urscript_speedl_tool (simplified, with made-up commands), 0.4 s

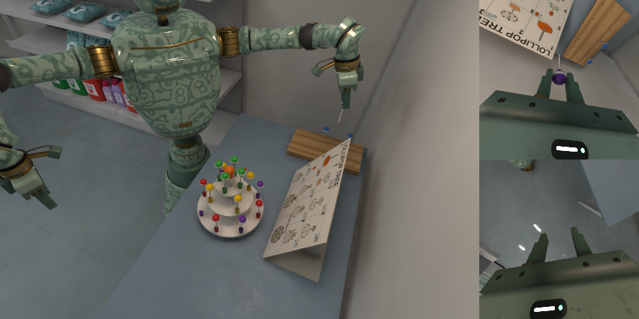R -503 588 387, 1 100 1, 69 -1 -72, 45. L 342 498 697, 26 96 -5, 16 1 99, 25. Base. Camera 892, 1 74 67, 100 -1 0

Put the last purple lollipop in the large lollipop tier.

right: speedl(in_tool([0.000, 0.000, 0.000, 0.00, 0.00, 0.00]), a=5)
right: rq_move(150)
left: speedl(in_tool([0.150, -0.162, -0.100, -0.01, 0.02, 0.02]), a=5)
left: rq_move(203)
set_base([0.000, 0.000, 0.000])
